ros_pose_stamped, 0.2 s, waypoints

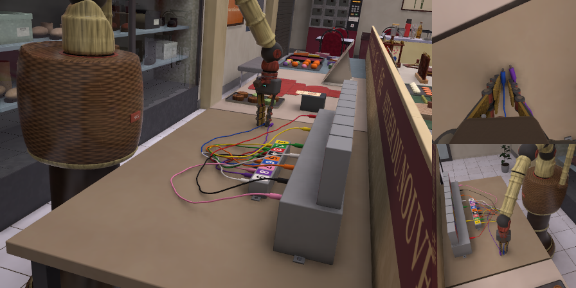R 536 464 20, 0 0 -100, 95 -31 0, 18. Base. Camera 839 -1136 486, -28 90 -34, 94 32 7
pose: {position: {x: 0.5357, y: 0.4636, z: 0.0203}, orientation: {x: 0.810, y: 0.586, z: -0.001, w: 0.001}}
gripper: {position: 0.0183}
base: {forward: 0.0000, left: 0.0000, turn_left: 0.000}

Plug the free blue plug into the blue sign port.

pose: {position: {x: 0.5365, y: 0.4671, z: 0.0209}, orientation: {x: 0.810, y: 0.586, z: 0.001, w: 0.000}}
gripper: {position: 0.0003}
base: {forward: -0.0002, left: 0.0000, turn_left: 0.000}
